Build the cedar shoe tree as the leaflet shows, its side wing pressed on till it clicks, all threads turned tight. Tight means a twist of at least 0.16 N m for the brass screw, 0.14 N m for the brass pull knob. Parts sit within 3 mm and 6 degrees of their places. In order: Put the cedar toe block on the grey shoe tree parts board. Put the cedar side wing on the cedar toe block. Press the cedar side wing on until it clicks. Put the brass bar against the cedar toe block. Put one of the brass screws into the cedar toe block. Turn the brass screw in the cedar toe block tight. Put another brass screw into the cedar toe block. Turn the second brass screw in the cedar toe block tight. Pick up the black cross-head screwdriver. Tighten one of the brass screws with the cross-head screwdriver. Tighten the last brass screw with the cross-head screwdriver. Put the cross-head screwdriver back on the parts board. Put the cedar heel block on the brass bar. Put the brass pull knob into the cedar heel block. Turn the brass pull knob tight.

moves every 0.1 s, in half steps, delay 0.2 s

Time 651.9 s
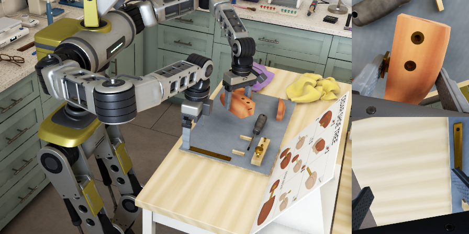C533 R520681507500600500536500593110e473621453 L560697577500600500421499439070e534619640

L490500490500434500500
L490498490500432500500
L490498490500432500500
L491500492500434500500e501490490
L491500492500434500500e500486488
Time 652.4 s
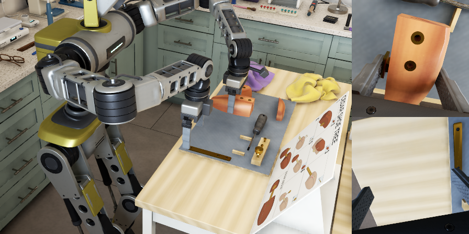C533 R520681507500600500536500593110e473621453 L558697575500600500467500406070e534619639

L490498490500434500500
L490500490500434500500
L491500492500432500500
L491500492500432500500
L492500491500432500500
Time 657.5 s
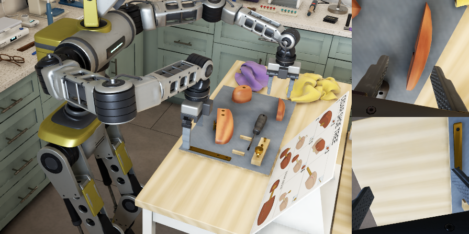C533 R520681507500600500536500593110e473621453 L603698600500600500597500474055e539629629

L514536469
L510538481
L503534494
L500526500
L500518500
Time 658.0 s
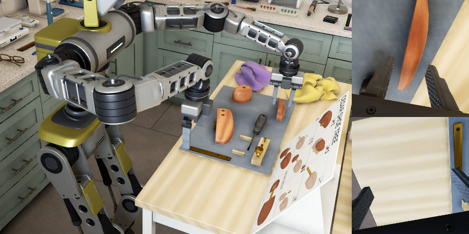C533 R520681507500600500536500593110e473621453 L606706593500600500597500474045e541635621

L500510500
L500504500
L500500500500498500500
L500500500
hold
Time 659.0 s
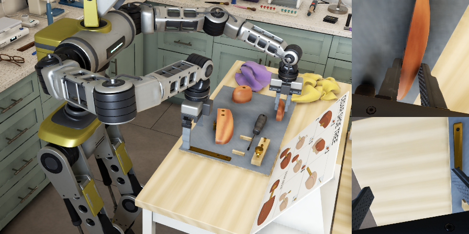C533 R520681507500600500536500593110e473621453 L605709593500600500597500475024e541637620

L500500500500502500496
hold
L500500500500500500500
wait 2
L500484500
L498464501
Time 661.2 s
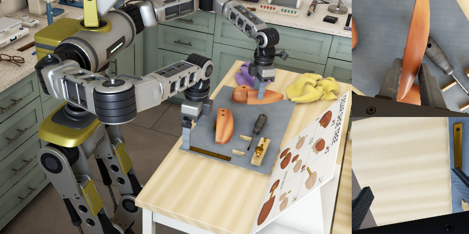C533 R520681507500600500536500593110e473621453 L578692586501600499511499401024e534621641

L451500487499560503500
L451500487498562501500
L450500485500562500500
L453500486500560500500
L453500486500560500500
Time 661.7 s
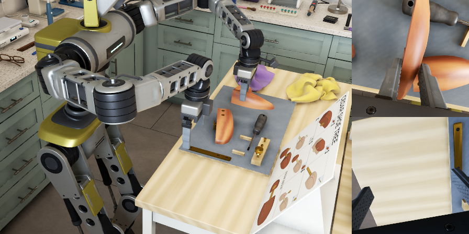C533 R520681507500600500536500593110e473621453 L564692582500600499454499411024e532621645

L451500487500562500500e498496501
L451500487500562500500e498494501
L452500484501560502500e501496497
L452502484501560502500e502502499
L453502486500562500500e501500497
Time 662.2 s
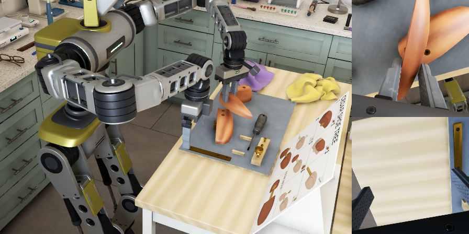C533 R520681507500600500536500593110e473621453 L551692578500600500412500452024e532620645

L454502488498560501500e501498497
L459502489501558502500
L467506491501552502500
L475514493500532500500
L481518495498514501500
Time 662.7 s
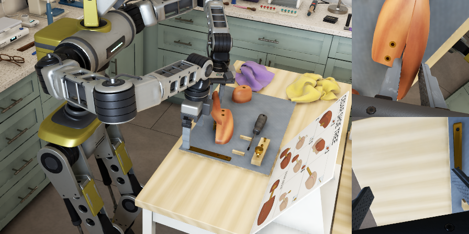C533 R520681507500600500536500593110e473621453 L540693575499600501400499501024e532620644

L489514497
L497506499500500500500
L500500500
hold
L502500499
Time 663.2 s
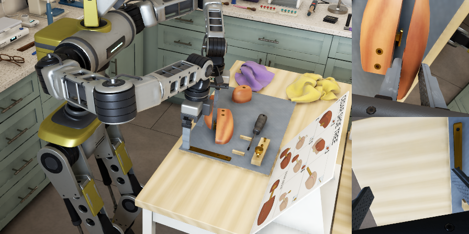C533 R520681507500600500536500593110e473621453 L537696574499600500401499511024e533622643

L513502499
L522508499
L518516499
L511524498
L504524500
L502520499
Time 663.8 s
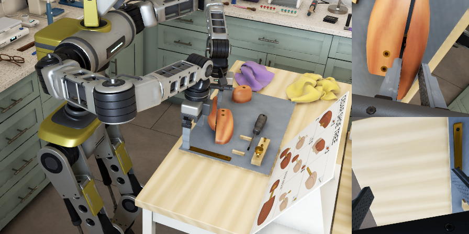C533 R520681507500600500536500593110e473621453 L541698574499600500401499511024e534623642

hold
hold
L500500500
hold
hold
L501502502
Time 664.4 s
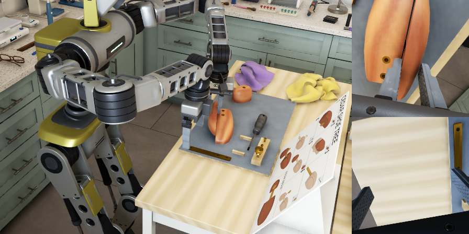C533 R520681507500600500536500593110e473621453 L541702574499600500401499511024e535625642

L501506502
L501508502
L500508500
hold
hold
hold
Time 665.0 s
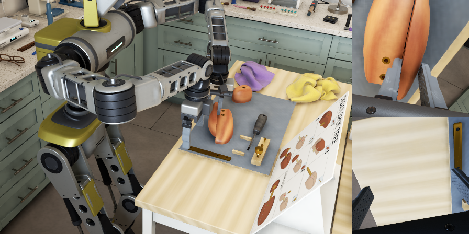C533 R520681507500600500536500593110e473621453 L541703574499600500401499511024e535625642

L500500500
hold
hold
hold
L500500500500500500511
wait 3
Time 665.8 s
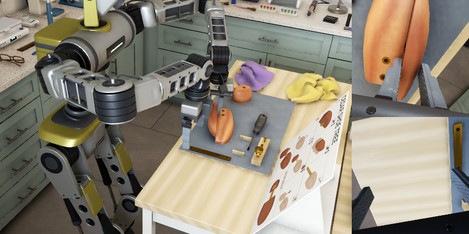C533 R520681507500600500536500593110e473621453 L541703574499600500401499511035e535625642

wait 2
L501500497
L499496494
L499494491
L500494488
L500496488
hold
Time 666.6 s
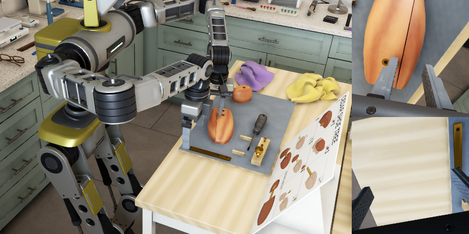C533 R520681507500600500536500593110e473621453 L541703573499600500401499511035e535625640

L499500498
L500500500500500500465
hold
hold
hold
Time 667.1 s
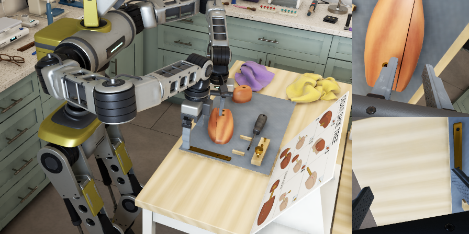C533 R520681507500600500536500593110e473621453 L541702571499600500401499511018e535625639

hold
L500506500
L500514500
L500518500
L500516500
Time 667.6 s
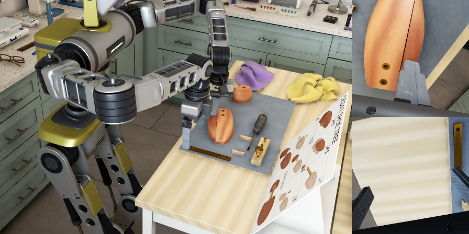C533 R520681507500600500536500593110e473621453 L541703571499600500401499511000e535625639

L500520500
L500526500
L500526500
L498526501
hold
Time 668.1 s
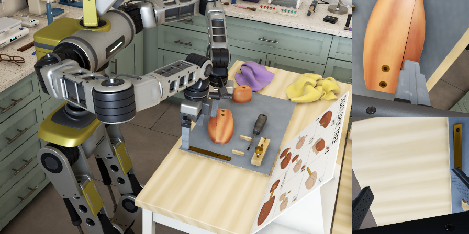C533 R519681507500600500536500593110e473621453 L541704571500600500401500511000e536626639

hold
R496500481 L498510501
R488500459 L499494498499498503500
R473500430 L503482482499482503500
R461498409 L505472465498462501500
R460500399 L508480449500446500500
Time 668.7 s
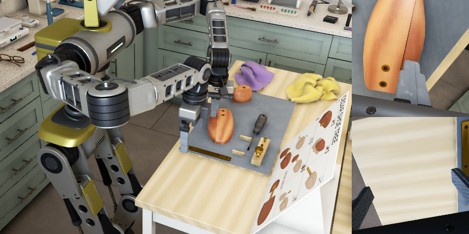C533 R518681501500600500536500593110e469622450 L541703571499600500400499509000e536626639

R462502402 L512490440500436500540e514488441
R471502426 L512498437500432500540e512488437
R482500453 L512498437499430498540
R491500477 L512498437499428498523
L512496437500430500500
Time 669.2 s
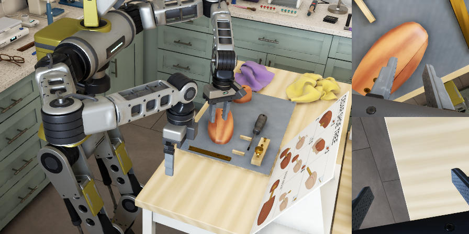C533 R508681477500600500535500594110e446626438 L544700554499600500414499449046e539623623

R500500500 L512496440500434500500
L511498447502442499500
L507498461501456497500
L504500475499470498500
L502500487
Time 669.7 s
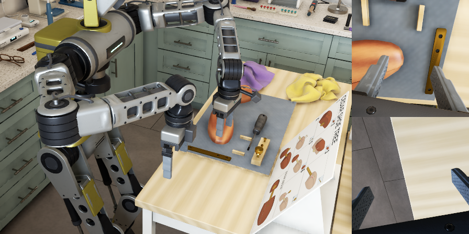C533 R507681476500600500536500593110e446626438 L547699539500600501455501411060e540623608

L501500495500496500500
L502500499
hold
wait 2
L486506496498500501474
L472514491
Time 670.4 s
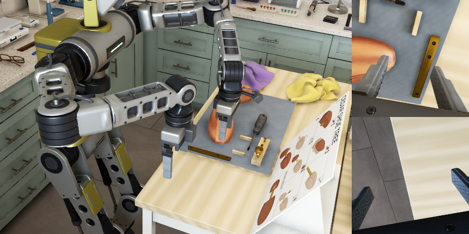C533 R507681476500600500536500593110e446626438 L547699538500600500461500408060e540623606

L455522482
L444530479
L451540482
L467546487
L484544493
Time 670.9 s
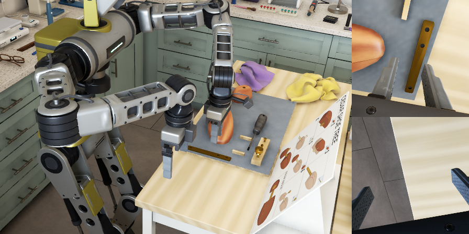C533 R507681476500600500536500593110e446626438 L537704534500600500461500408034e539626602

L495536499e499514487
L500528500
L500522500
hold
L500504500
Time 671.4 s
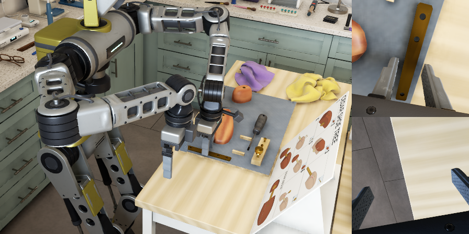C533 R507681476500600500536500593110e446626438 L534715533500600500461500408034e539630598

hold
L500500500500500500474
hold
hold
hold
hold
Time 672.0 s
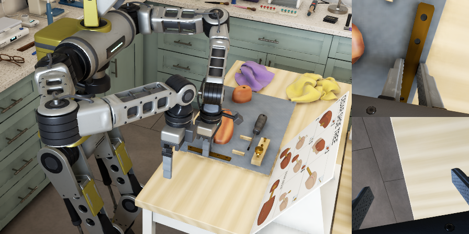C533 R507681476500600500536500593110e446626438 L534716533500600500461500408017e539631598

hold
L500482500
L500462500
L500446500
L502440503500504500500
L511440524500518500500
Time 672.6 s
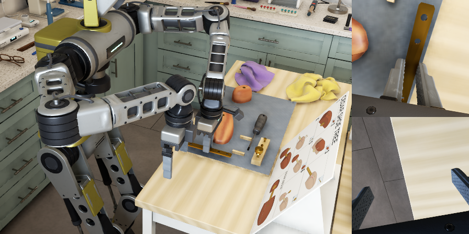C533 R507681476500600500536500593110e446626438 L534709533500600500461500408017e539627600

L524450549500534500500
L536472574500552500500
L544492592502566499500
L547500602503574501500
L548500604501576502500e487504598
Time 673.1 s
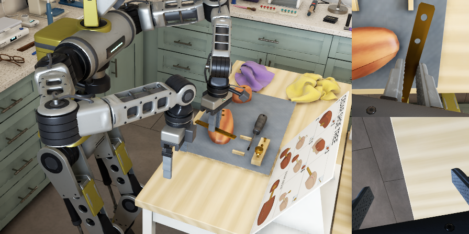C533 R507681476500600500536500593110e446626438 L541698548500600499430500429017e540622617

L547502602500574500500e481504594
L548502599500574500500e477508587
L544502592502572499500e476512574
L540504581502566499500e476510562
L526514557502544499500e484510540
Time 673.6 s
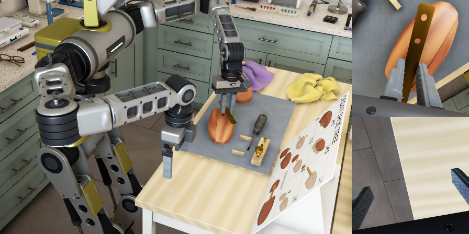C533 R507681476500600500536500593110e446626438 L554699575500600500400500490017e534624642

L515520530500520500500
L507514512
hold
hold
hold
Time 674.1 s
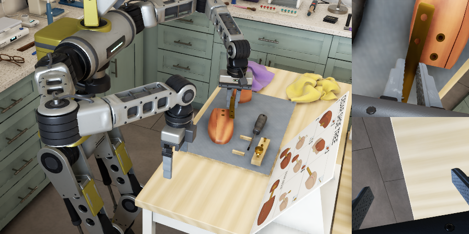C533 R507681476500600500536500593110e446626438 L558702584500600500401500511017e532626648

L497490511
L494482529
L488484555
L485494574
L483502582
L484504576
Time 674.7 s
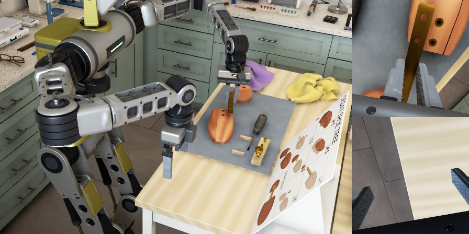C533 R507681476500600500536500593110e446626438 L556699592500600500401500511017e526627658

L489512553
L494522529
L496532514
L499534503
L500530496
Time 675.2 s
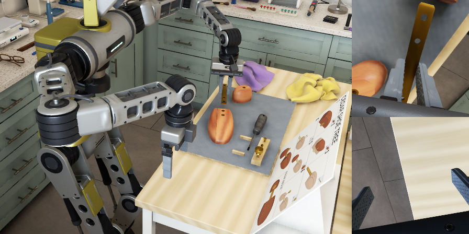C533 R507681476500600500536500593110e446626438 L553703607500600500401500511017e518631667

L499522491
L497512488
L499504482e513492486
L499500487
hold
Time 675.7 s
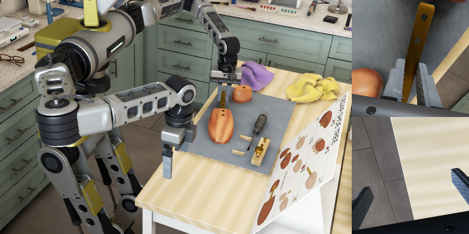C533 R507681476500600500536500593110e446626438 L553709605500600500401500511017e521631664

hold
L499498498
L500496496
L500498493
L499498491
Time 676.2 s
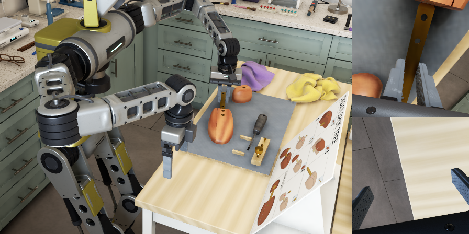C533 R507681476500600500536500593110e446626438 L553709603500600500401500511017e521631664

L498500489
L497500488
L499500491
hold
hold
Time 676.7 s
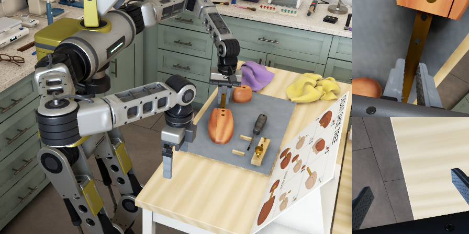C533 R507681476500600500536500593110e446626438 L553709601500600500401500511017e523630662

hold
L497500488
L497500474
L496498465
L497498463
L497500467
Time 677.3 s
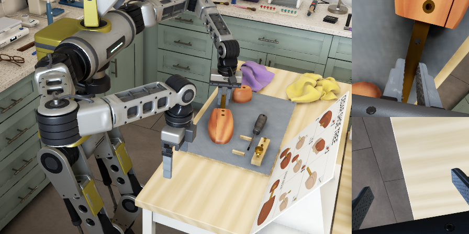C533 R507681476500600500536500593110e446626438 L552709597500600500401500511017e525630659

L497500474
L498500480
L498498485
L499498491
hold
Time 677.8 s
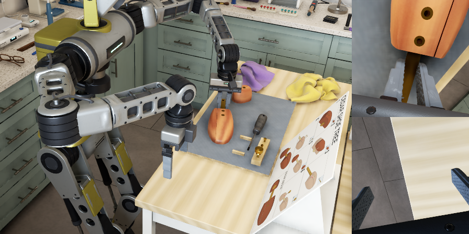C533 R507681476500600500536500593110e446626438 L551709590500600500401500511017e529630653

L499500498
hold
L500500500500500500515
L500500500
hold
hold
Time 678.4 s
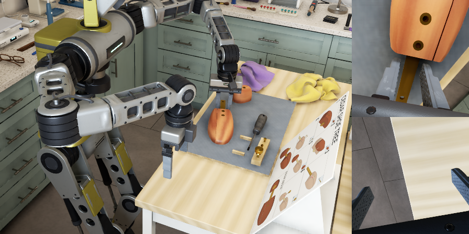C533 R507681476500600500536500593110e446626438 L551709589500600500401500511032e529630653

L500498500
L500482500
L501464497500498500500
L512454484500490500500
L527454463500476500496e516474468
L549468433500456500500e534478432
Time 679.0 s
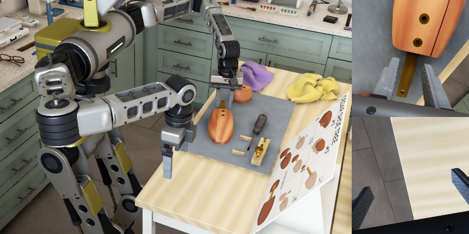C533 R507681476500600500536500593110e446626438 L552702587500600500400500508032e529627653

L564488407500438500500e544488401
L572498393500430500500
L576498391500428500500
L576498391499428498500
L573502398499432498500
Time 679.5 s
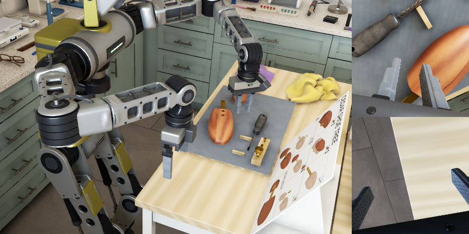C533 R507681476500600500536500593110e446626438 L569698563499600500411500454028e539625626

L556518421499448498500
L539534447499466498500
L520540475499482498500
L508536493
L503522501
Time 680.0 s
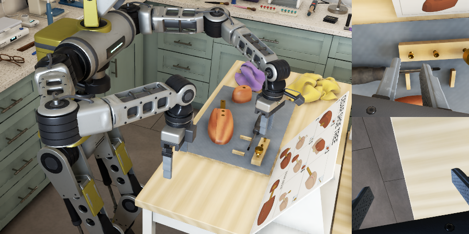C533 R507681476500600500536500593110e446626438 L582703545499600500438499422028e540633601

hold
hold
hold
L499506503502500499500
L498512504
L498516501
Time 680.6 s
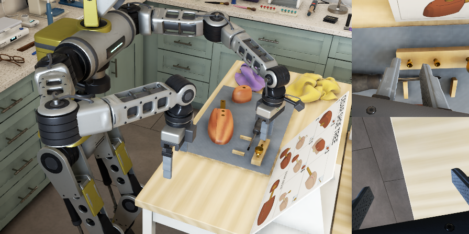C533 R507681476500600500536500593110e446626438 L582706545500600500438500422028e540634601

L501512502
L500508500
hold
hold
L500500500500500500479
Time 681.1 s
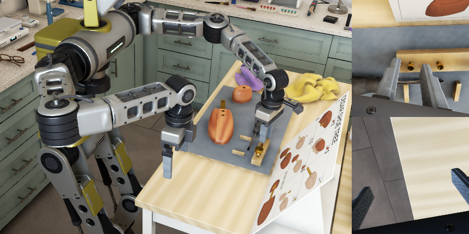C533 R507681476500600500536500593110e446626438 L582709545500600500438501422028e540636601

hold
hold
hold
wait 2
L500482500
L500464500
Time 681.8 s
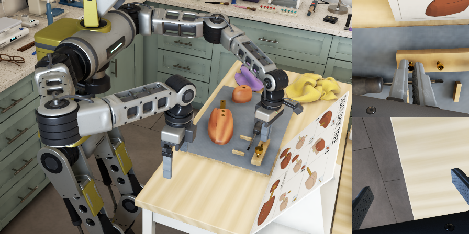C533 R507681476500600500536500593110e446626438 L582709545500600500438501422008e540636601

L500442500
L496430505501494502500
L479438516501474502500
L464458530500452500500e499454554
L453476543500436500500
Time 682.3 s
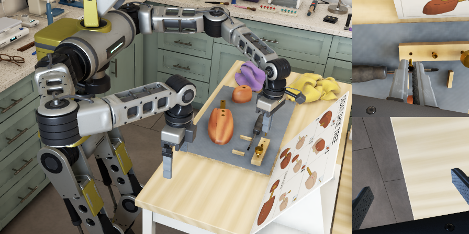C533 R507681476500600500536500593110e446626438 L581696546500600501441500419008e540627605

L445486548498426501500
L443492549498420501500
L441494550501420502500
L440494548501420502500
L440494548501420502500
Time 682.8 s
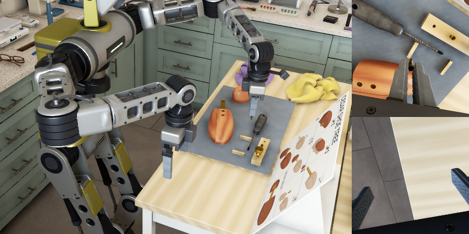C533 R507681476500600500536500593110e446626438 L567690558500600500503500400008e538618624

L445494548498420501500e479476556
L448498546500424500500e478476550
L458514536501442502500
L472530523501464502500
L486538512501482502500
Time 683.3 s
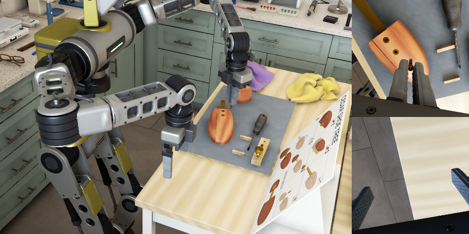C533 R507681476500600500536500593110e446626438 L552689571501600500568499426008e533613638

L496534505
L500520500
L500506500
hold
hold
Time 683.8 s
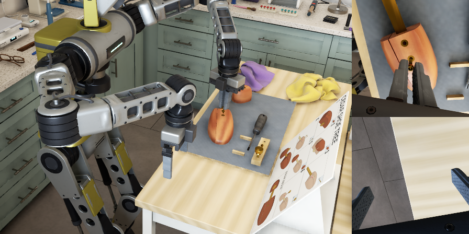C533 R507681476500600500536500593110e446626438 L550697573500600500576500435008e534616638

hold
L501502497502502503500
L501506497503502505500
L501508497
L499508498
L500508500
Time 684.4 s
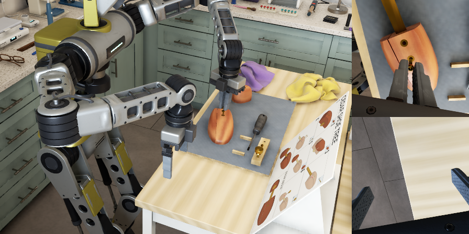C533 R507681476500600500536500593110e446626438 L550698573498600501575503434008e534616637

L500508500
L500510500
L500510500
L500510500
L500510500
